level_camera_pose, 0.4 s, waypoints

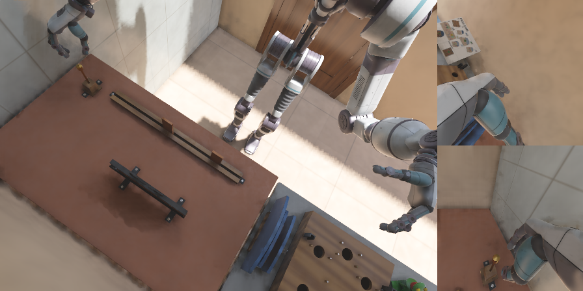R -422 782 643, 5 98 -20, -98 0 -21, 44, tips 21 25 153, 30 90 154, 6 91 154. L 510 543 90, -99 7 -11, -12 -16 98, 119, tips 21 13 152, 30 -130 154, 6 -130 154. Base. Camera 977, 14 92 35, 99 -15 0
R395695411505598480402500479044t500500500i500500500m500500500 L628636273401507489488484598119t500500500i500500500m500500500 B500500500

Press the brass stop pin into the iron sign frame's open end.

R396701404505598480402500479030t500509500i500493500m500493500
